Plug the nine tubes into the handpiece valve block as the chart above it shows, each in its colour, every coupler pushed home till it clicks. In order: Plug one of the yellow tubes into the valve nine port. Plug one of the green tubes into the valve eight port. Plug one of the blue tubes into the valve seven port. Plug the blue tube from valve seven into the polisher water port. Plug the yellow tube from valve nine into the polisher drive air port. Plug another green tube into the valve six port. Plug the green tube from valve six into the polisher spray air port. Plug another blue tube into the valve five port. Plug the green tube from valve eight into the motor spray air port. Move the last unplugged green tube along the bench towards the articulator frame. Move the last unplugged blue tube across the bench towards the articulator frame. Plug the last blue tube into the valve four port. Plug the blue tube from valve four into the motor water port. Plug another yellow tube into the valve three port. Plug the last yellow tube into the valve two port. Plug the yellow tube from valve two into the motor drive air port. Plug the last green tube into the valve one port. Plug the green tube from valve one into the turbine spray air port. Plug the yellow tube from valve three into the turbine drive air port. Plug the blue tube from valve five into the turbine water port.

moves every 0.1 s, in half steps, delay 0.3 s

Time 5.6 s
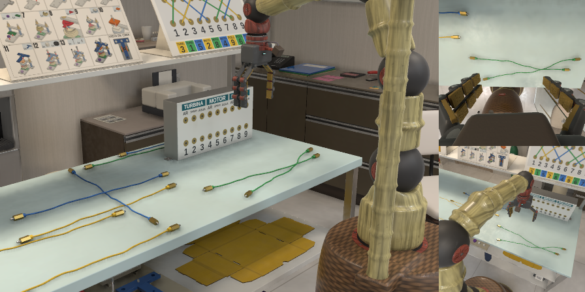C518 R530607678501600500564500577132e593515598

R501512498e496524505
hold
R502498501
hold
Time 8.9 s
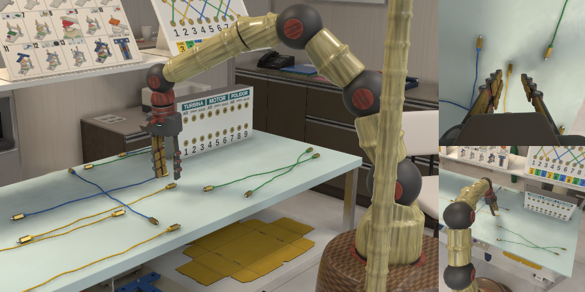C518 R465649647506600508585499447044e551540603

R504498499499502502500
hold
hold
R502498501
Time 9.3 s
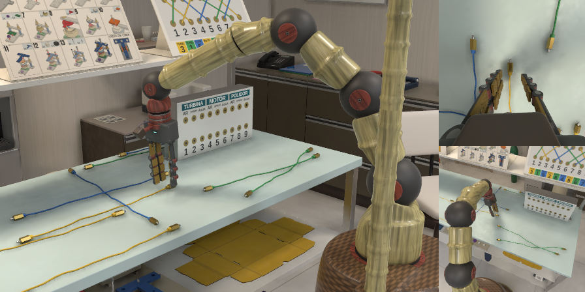C518 R464653646507600507578499438044e548542603

hold
R504496501
R504494501
R504494501
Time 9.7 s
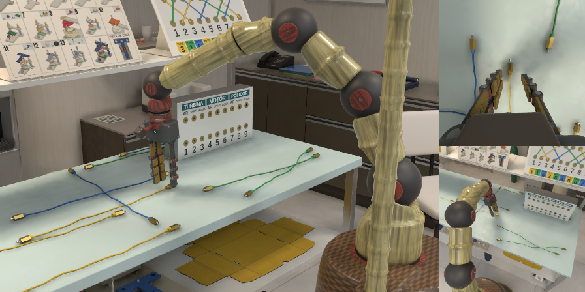C518 R464653646506600507578500438044e549542603

hold
hold
R503502505502504501480
R504506509502510501500
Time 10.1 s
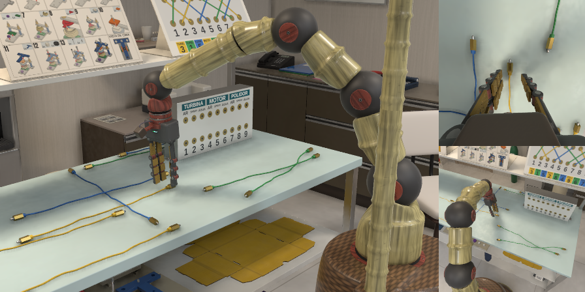C518 R464653646506600507578500438044e549541603

R504514514500512500500
R504518514500512500500
R504520507
R503516503
R504512499
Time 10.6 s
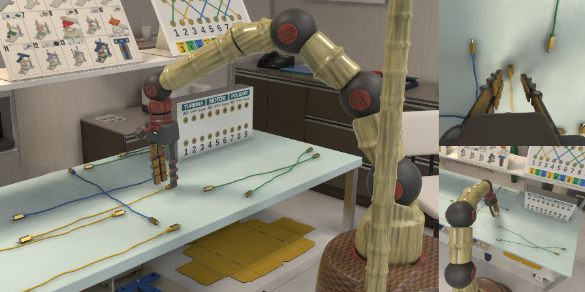C518 R464655648507600507575500434039e548542604

R504510499
hold
R504510499501500498476
hold
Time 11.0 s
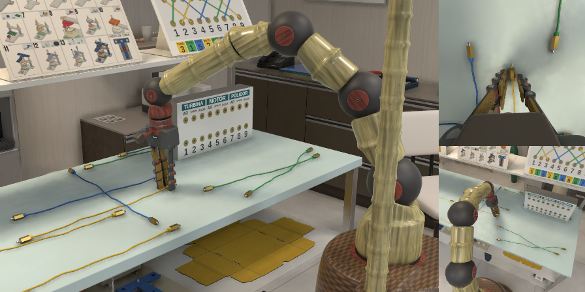C518 R465658649506600507573501431024e547544605

hold
hold
hold
hold
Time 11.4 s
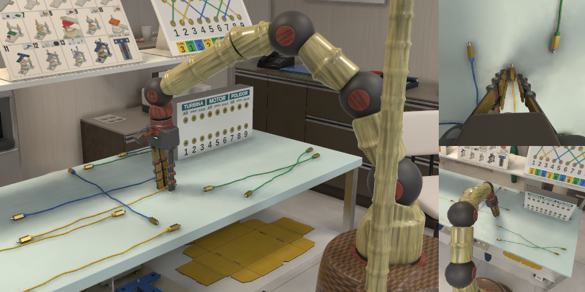C518 R464658649506600508572502431022e547544605

hold
hold
hold
hold
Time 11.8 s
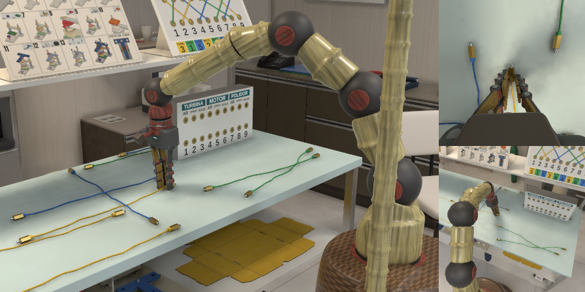C518 R464658649505600508572502431014e547544605

hold
hold
R505496497
R504484501
R507470510499496498500
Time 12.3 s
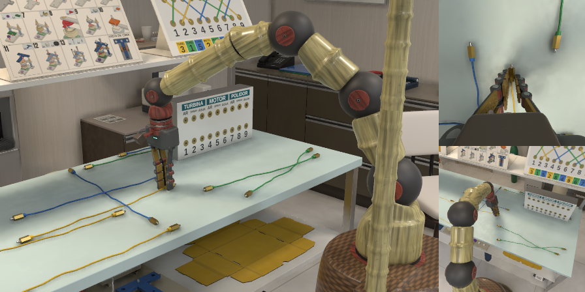C518 R464659649505600508572502431013e547544605

R518460524500492500500
R536460543500482500500
R549462563502474501500
R558468581502468499500
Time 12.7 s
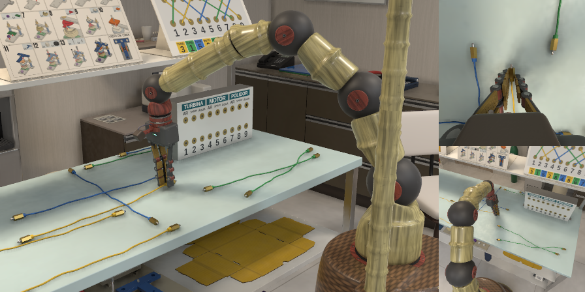C518 R465655650507599508574500432013e547543605

R564472589502466499500
R570474592502464499500
R570474592502464499500
R570476592502464499500
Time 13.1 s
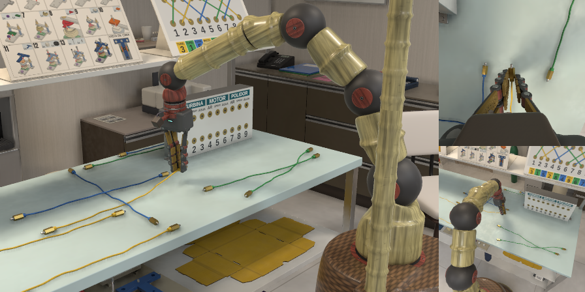C518 R475649664505599509585500448013e554539608

R570484592505464497500
R570490592504464499500
R570494592504464499500
R572494593502464499500
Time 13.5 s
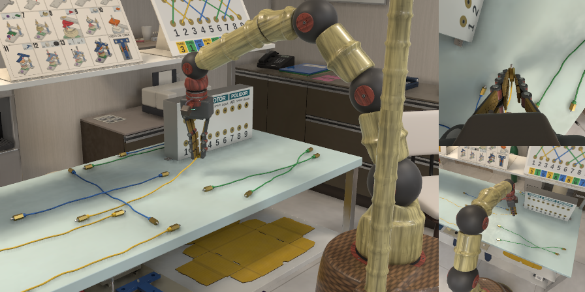C518 R490644685503599512597500474013e564537615

R571496595504464499500
R571496595504464499500
R570496592504464499500
R570494592504464499500
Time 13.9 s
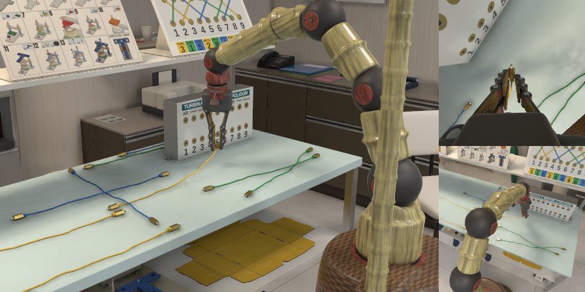C518 R504644705500599513600500500013e570537622

R570494592504464501500
R569490594504464501500
R570488592504462499500
R568486592504462499500
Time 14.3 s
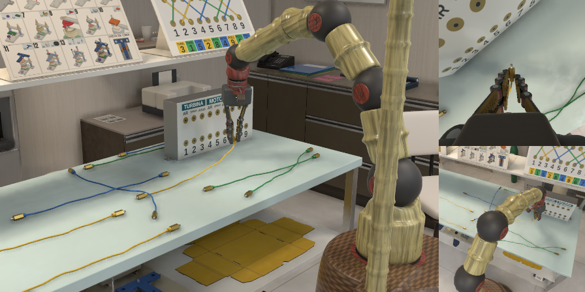C518 R519643724495599514597501526013e575539630

R566486589504464501500
R563492588504464501500
R553498583504464501500
R531510575504468501500
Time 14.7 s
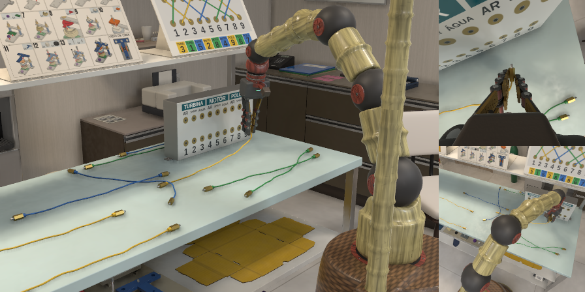C518 R533641743491599514586501550013e580544641

R509520563502472501500
R490524545502478499500
R479520530502486499500
R479510515504494501500
